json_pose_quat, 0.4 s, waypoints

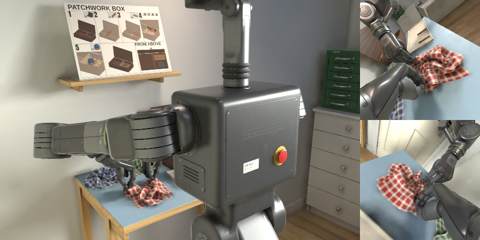R 529 -69 35, 0 3 -100, -7 100 3, 0, tips 17 43 122, 23 57 125, 6 54 124, -10 43 56, -22 41 51. L 515 60 32, 0 -3 -100, -8 100 -3, 0, tips 16 -45 122, 23 -53 124, 6 -53 124, -10 -43 56, -22 -42 51. Base. Camera -540 554 604, 79 -56 -26, -59 -81 -2
{"right": {"position": [0.529, -0.069, 0.035], "rotation": [0.001, 0.037, -0.999, -0.015], "gripper": 0.000, "thumb": [0.017, 0.043, 0.122], "index": [0.023, 0.057, 0.125], "middle": [0.006, 0.054, 0.124], "ring": [-0.010, 0.043, 0.056], "little": [-0.022, 0.041, 0.051]}, "left": {"position": [0.515, 0.060, 0.032], "rotation": [0.000, 0.042, -0.999, 0.015], "gripper": 0.000, "thumb": [0.016, -0.045, 0.122], "index": [0.023, -0.053, 0.124], "middle": [0.006, -0.053, 0.124], "ring": [-0.010, -0.043, 0.056], "little": [-0.022, -0.042, 0.051]}, "base": [0.000, 0.000, 0.000]}

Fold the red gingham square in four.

{"right": {"position": [0.529, -0.070, 0.048], "rotation": [0.002, 0.037, -0.999, -0.015], "thumb": [0.017, 0.053, 0.118], "index": [0.022, 0.051, 0.123], "middle": [0.006, 0.049, 0.121], "ring": [-0.010, 0.043, 0.055], "little": [-0.021, 0.041, 0.051]}, "left": {"position": [0.516, 0.061, 0.045], "thumb": [0.017, -0.054, 0.118], "index": [0.022, -0.048, 0.122], "middle": [0.006, -0.048, 0.122], "little": [-0.021, -0.041, 0.051]}}
